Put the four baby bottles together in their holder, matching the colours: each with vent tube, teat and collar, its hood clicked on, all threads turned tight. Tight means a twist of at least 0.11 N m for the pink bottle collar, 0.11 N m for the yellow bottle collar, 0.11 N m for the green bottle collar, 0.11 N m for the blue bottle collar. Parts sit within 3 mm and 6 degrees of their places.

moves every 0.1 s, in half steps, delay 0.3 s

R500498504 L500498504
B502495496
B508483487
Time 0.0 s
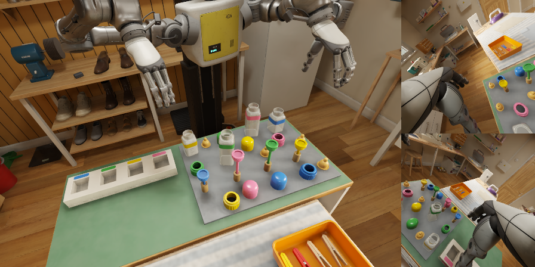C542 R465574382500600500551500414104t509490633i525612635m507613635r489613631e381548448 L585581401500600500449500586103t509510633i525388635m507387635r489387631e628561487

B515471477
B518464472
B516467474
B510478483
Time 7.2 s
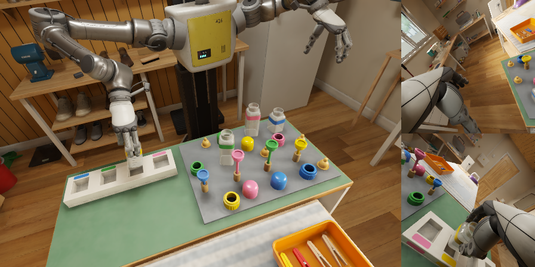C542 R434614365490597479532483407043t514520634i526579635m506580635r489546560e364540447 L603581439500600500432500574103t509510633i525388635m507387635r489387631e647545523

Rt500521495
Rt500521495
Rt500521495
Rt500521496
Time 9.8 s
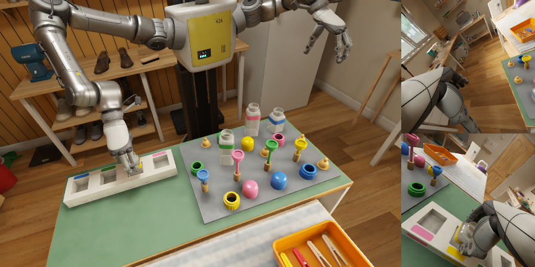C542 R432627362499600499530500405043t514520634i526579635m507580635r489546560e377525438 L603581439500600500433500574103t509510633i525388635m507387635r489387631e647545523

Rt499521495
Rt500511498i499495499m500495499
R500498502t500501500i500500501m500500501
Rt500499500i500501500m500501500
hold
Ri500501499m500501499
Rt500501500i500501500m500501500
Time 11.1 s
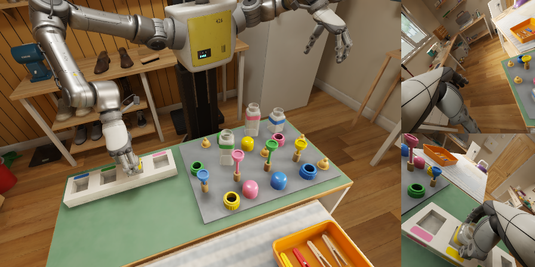C542 R432624362500600500530500405059t512513634i526588635m507588635r489545563e373528441 L603581439500600500433500574103t509510633i525388635m507387635r489387631e647545523

R501424504
R501448504r500500501
R501470504
R501486504
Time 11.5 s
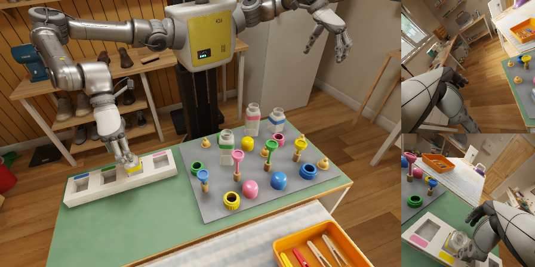C542 R432607362501600500530499405062t512512634i526590635m507590635r489543570e363542447 L603581439500600500432500574103t509510633i525388635m507387635r489387631e647545523

hold
hold
hold
hold
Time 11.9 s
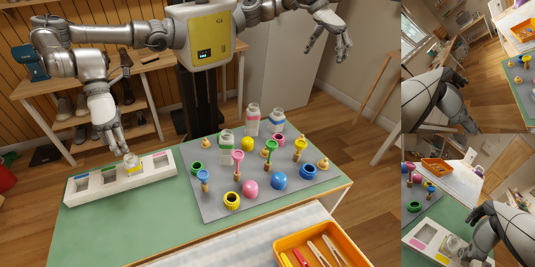C542 R432602362500600500530500405062t512512634i526590635m507590635r489543571e363543447 L603581439500600500432500574103t509510633i525388635m507387635r489387631e647545523

hold
Re500502498
Re496522497
Re493540493
Re493554491
Re494564489
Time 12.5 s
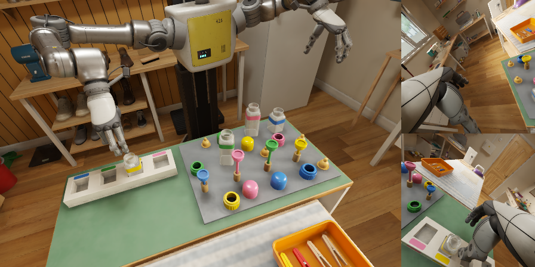C542 R432602362500600500530500405062t512512634i526590635m507590635r489543571e362546447 L603581439500600500433500574103t509510633i525388635m507387635r489387631e647545523

Re498572486
Re502566486
hold
Re503512494
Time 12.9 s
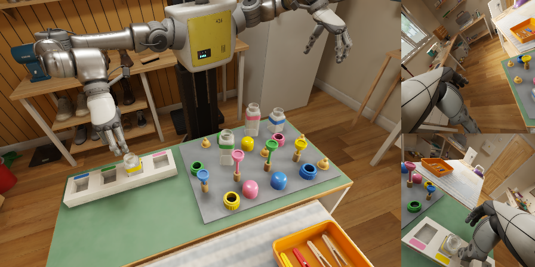C542 R432602362500600500530500405062t512512634i526590635m507590635r489543571e361556446 L603581439500600500433500574103t509510633i525388635m507387635r489387631e647545523

hold
hold
R503486504
R509472507
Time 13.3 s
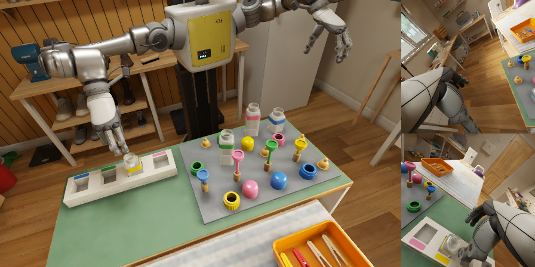C542 R432602362500600500530500405062t512512634i526590635m507590635r489543571e361565444 L603581439500600500432500574103t509510633i525388635m507387635r489387631e647545523

R532466516
R560470524
R581480534e527476458
R592490538e537504443
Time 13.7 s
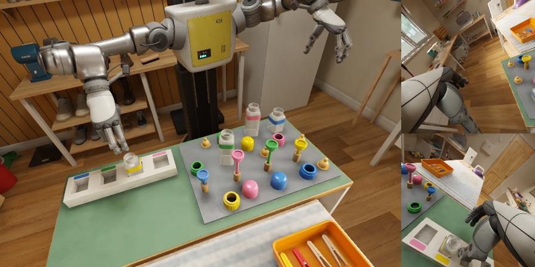C542 R434598363500600500530500405062t512512634i526590635m507590635r489543571e362561443 L603581439500600500432500574103t509510633i525388635m507387635r489387631e647545523

R598498540e543530432
R600502539500498498500t500498500i500502500m500502500e556548420
R600500539
R598500540
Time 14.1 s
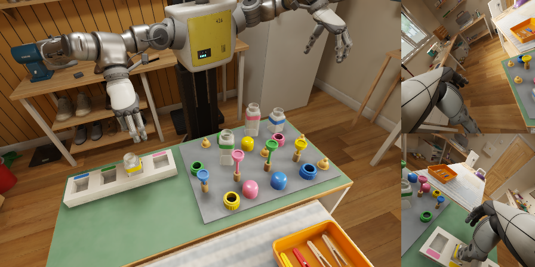C542 R452595370499600500530500404062t512512634i526590635m507590635r489543571e369560432 L603581439500600500432500574103t509510633i525388635m507387635r489387631e647545523

R598502540500498500500
R600502539
R600502537
R598502540
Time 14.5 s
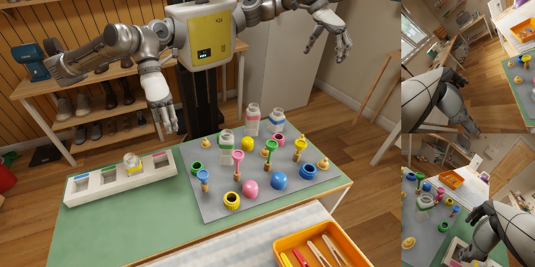C542 R470596377500600500530500405065t512511634i526591635m507592635r489543571e380568419 L603581439500600500433500574103t509510633i525388635m507387635r489387631e647544523

R598502540e603496442
R598502540e594468449
R596502538500498500500e593456457
R596502538e598460463
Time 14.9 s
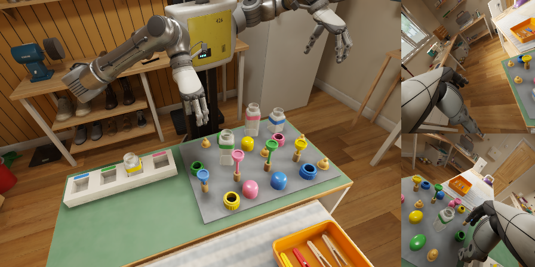C542 R495597386500600500531500405065t512510634i526592635m507592635r489543571e407572400 L603581439500600500432500574103t509510633i525388635m507387635r489387631e647544523

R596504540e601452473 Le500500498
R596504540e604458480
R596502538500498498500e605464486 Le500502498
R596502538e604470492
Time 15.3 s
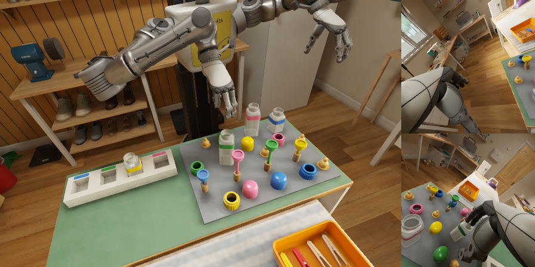C542 R513598393499600500531500405065t512510634i526592635m507592635r489543571e423565394 L603581439500600500432500574103t509510633i525388635m507387635r489387631e647544523

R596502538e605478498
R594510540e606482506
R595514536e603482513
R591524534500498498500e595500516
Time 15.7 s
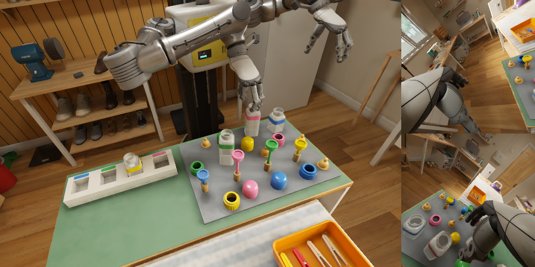C542 R537599402499600500532500405065t512510634i526592635m507592635r489543571e453555391 L603581439500600500432500574103t509510633i525388635m507387635r489387631e647544523

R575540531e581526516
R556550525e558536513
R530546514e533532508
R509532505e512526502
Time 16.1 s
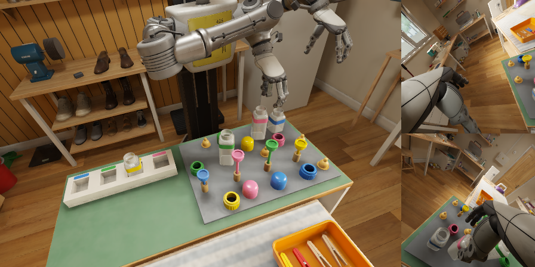C542 R558604409499600500533500406065t512510634i526592635m507592635r489543571e474554394 L604581439500600500432500574103t509510633i525388635m507387635r489387631e647544523

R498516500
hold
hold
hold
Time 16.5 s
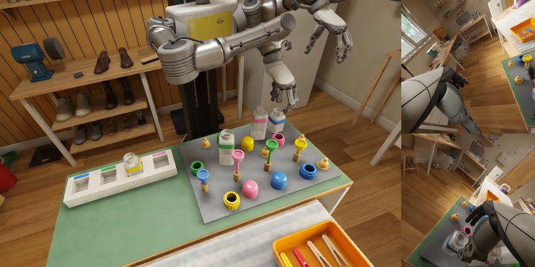C542 R564613412499600500533500406065t512510634i526592635m507592635r489543571e478559395 L603581439500600500433500574103t509510633i525388635m507387635r489387631e647544523

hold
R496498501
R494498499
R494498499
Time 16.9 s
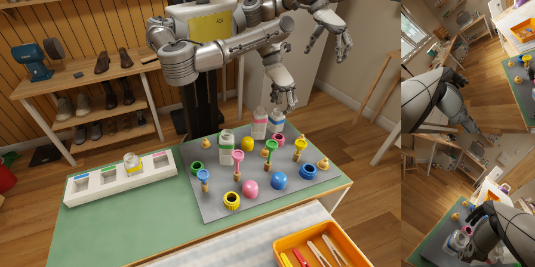C542 R564613412500600500533500406065t512510634i526592635m507592635r489543571e478559395 L603581439500600500433500574103t509510633i525388635m507387635r489387631e647544523

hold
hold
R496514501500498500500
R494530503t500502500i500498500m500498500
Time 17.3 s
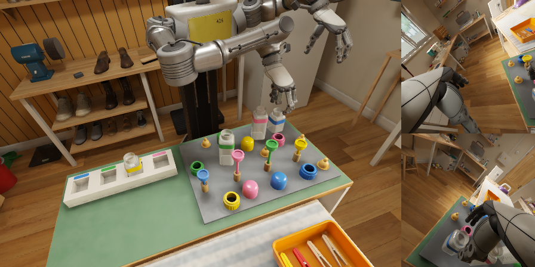C542 R563613412500600500533500406065t512510634i526592635m507592635r489543571e478559395 L603581439500600500432500574103t509510633i525388635m507387635r489387631e647544523

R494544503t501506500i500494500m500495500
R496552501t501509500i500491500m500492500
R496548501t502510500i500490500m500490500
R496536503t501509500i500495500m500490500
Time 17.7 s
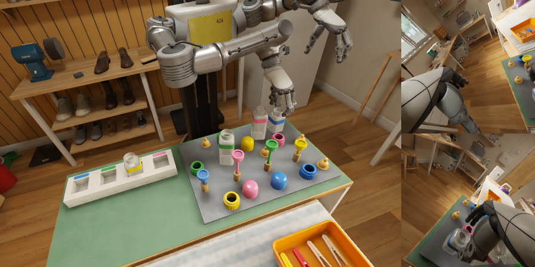C542 R563618412500600500534500406063t512511634i526590635m507591635r489543571e477562395 L603581439500600500432500574103t509510633i525388635m507387635r489387631e647544523

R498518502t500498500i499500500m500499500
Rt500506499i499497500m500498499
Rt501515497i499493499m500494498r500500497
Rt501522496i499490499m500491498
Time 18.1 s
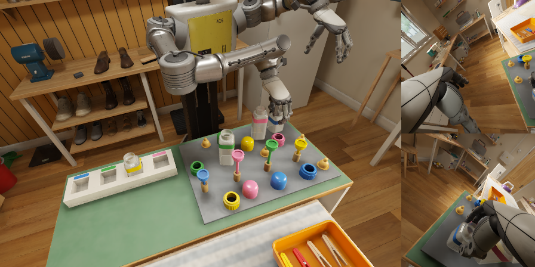C542 R563627412500600500534500406047t513519634i526582635m507582636r489543571e477566395 L603581439500600500433500574103t509510633i525388635m507387635r489387631e647544523

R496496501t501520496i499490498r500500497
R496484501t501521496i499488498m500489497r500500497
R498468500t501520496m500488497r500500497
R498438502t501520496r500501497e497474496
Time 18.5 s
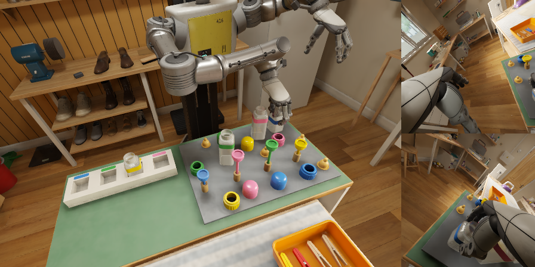C542 R563627412500600500534500406044t514521634i525581635m507582635r489543568e477567395 L603581439500600500432500574103t509510633i525388635m507387635r489387631e647544523

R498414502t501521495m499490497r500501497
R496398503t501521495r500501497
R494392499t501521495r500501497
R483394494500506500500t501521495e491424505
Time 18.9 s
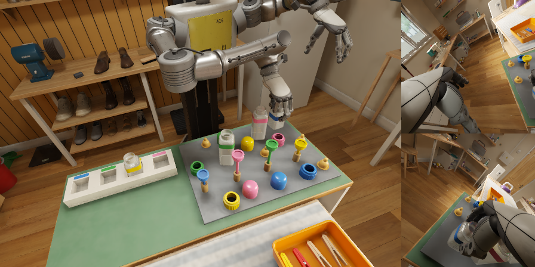C542 R563620412500600500534500406043t514521634i525580635m507581635r489543565e477563395 L603581439500600500432500574103t509510633i525388635m507387635r489387631e647544523

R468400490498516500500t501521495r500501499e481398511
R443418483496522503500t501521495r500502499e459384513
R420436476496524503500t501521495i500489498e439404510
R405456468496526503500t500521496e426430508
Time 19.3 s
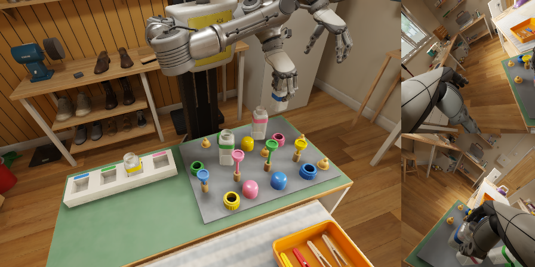C542 R562598411500600500532500405043t514521634i525580635m506581635r489545561e476549396 L603581439500600500432500574103t509510633i525388635m507387635r489387631e647544523

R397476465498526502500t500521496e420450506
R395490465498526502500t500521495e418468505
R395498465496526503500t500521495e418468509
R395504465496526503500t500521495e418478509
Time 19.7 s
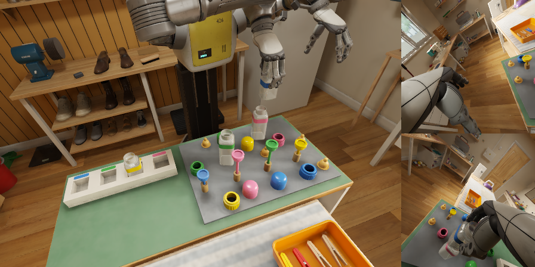C542 R544584405499600497513497401043t514521634i526580635m506580635r489547560e459525398 L603581439500600500433500574103t509510633i525388635m507387635r489387631e647544523

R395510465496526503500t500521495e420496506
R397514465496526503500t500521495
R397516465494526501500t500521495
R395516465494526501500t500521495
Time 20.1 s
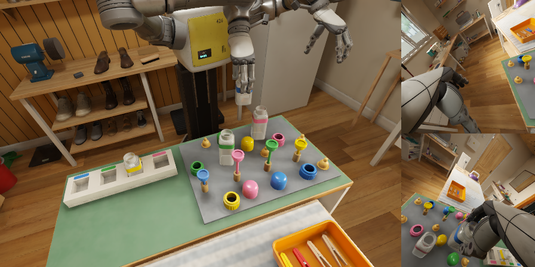C542 R524583398498600495496495400043t514521634i526580635m506581635r489547560e445521400 L603581439500600500433500574103t509510633i525388635m507387635r489387631e647544523

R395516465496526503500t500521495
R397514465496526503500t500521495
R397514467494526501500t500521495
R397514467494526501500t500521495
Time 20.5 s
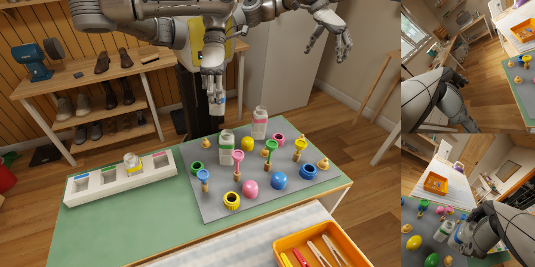C542 R503586390497600492477492403043t514521634i526580635m506581635r489547560e427523402 L603581439500600500433500574103t509510633i525388635m507387635r489387631e647544523

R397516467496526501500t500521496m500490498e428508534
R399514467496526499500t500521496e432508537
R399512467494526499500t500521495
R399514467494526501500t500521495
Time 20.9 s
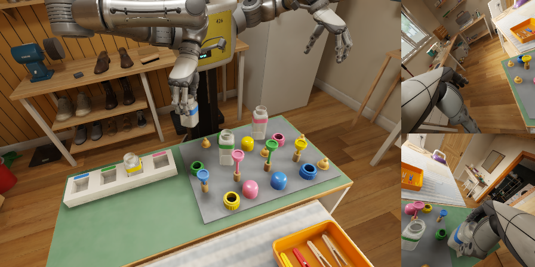C542 R477590382495599489457488411043t514521634i526580635m506581635r489547560e404526409 L603581439500600500433500574103t509510633i525388635m507387635r489387631e647544523

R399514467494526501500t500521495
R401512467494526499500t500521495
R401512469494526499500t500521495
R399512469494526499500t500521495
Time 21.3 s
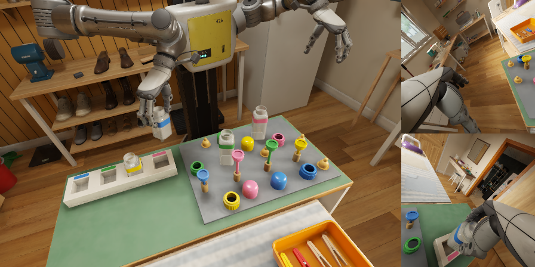C542 R455594374494599487440486421043t514521634i526580635m507581635r489547560e389529418 L603581439500600500433500574103t509510633i525388635m507387635r489387631e647544523

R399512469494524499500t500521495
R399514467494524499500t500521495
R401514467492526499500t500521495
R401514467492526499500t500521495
